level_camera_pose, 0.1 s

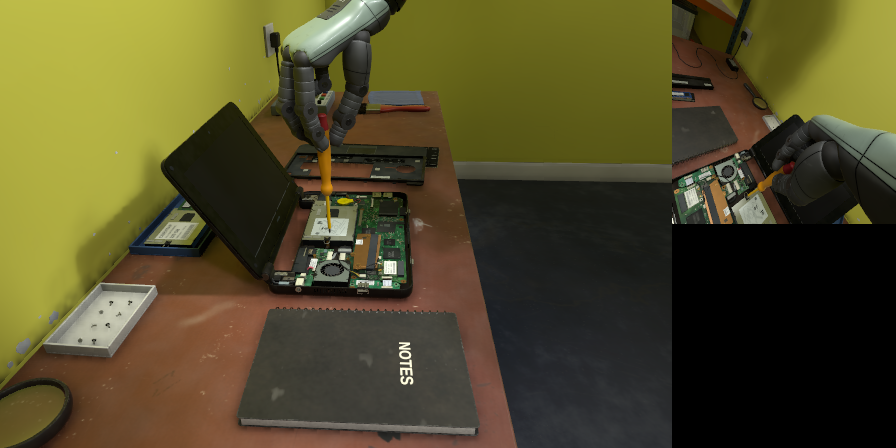R -20 189 568, -7 100 -2, -92 -7 -38, 4, tips 21 45 148, 32 66 149, 8 69 149, -14 52 67. Camera 359, -2 49 87, 100 4 0
R495547392493600498408493462004t500500500i500500500m500500500r500500500

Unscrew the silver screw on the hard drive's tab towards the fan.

R495548392493600501401493486000t499516494i498493497m499489495
